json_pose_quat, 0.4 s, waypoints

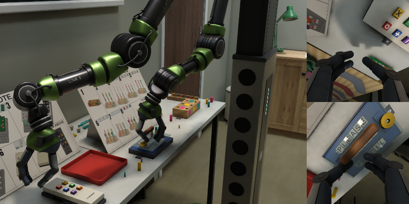R 192 267 55, -4 -5 -100, -67 -74 7, 23, tips 0 -19 144, 12 20 146, -12 22 147. L 300 751 93, 6 34 -94, -89 -40 -21, 18, tips 0 18 146, 12 -17 147, -12 -16 146. Base. Camera -381 1338 604, 44 -84 -31, -88 -47 1
{"right": {"position": [0.192, 0.267, 0.055], "rotation": [0.032, 0.933, -0.359, -0.011], "gripper": 0.023, "thumb": [0.000, -0.019, 0.144], "index": [0.012, 0.020, 0.146], "middle": [-0.012, 0.022, 0.147]}, "left": {"position": [0.300, 0.751, 0.093], "rotation": [0.164, -0.835, 0.522, 0.063], "gripper": 0.018, "thumb": [0.000, 0.018, 0.146], "index": [0.012, -0.017, 0.147], "middle": [-0.012, -0.016, 0.146]}, "base": [0.000, 0.000, 0.000]}

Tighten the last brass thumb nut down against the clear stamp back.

{"right": {"position": [0.179, 0.305, 0.055], "rotation": [0.034, 0.933, -0.359, -0.011], "gripper": 0.027, "thumb": [0.000, -0.023, 0.145]}, "left": {"position": [0.301, 0.752, 0.093], "thumb": [0.000, 0.018, 0.145], "index": [0.012, -0.018, 0.147]}}
